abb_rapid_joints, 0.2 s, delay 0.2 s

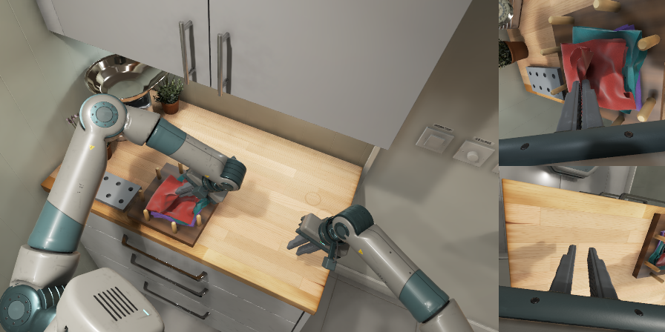R joints 116 59 -102 121 -65 71 -121, 504 -219 134, 4 38 -92, -1 92 38, 20. L joints 120 11 -121 105 -72 101 81, 540 173 103, 0 65 -76, 1 -76 -65, 3. Torso joints 651. Base. Camera 17 -230 1092, 57 20 -79, 41 -91 6
T_ROB_R: MoveAbsJ [115.6,59.4,-102.4,121.0,-65.1,71.2,-120.8], vmax, fine, tool0;
T_ROB_R: g_MoveTo 20.0;
T_ROB_L: MoveAbsJ [119.8,11.4,-121.4,105.1,-72.3,100.9,80.5], vmax, fine, tool0;
T_ROB_L: g_MoveTo 3.4;
Set_torso [650.7];
Set_base [0.0,0.0,0.0];

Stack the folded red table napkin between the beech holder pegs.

T_ROB_R: MoveAbsJ [115.6,59.4,-102.4,121.0,-65.1,71.2,-120.7], vmax, fine, tool0;
T_ROB_L: MoveAbsJ [116.7,5.3,-123.6,101.5,-72.3,103.3,82.5], vmax, fine, tool0;
T_ROB_L: g_MoveTo 4.7;
